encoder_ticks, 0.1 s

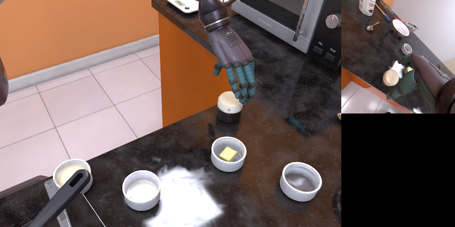R joints -7 69 -67 67 37 49 43, 620 -345 961, 0 0 -100, 9 -100 0, 96, tips 15 -11 123, 21 102 125, 4 107 125, -13 104 122, -28 103 103. Torso joints 699. Camera 183 -787 1433, 37 62 -69, 86 -52 -1
1968,2836,1285,2810,2465,2603,2540,96,15,-11,123,21,102,125,4,107,125,-13,104,122,-28,103,103,699

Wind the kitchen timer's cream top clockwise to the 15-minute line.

1970,2794,1266,2788,2443,2653,2532,96,15,-12,123,21,105,124,4,107,125,-13,106,121,-28,104,103,699
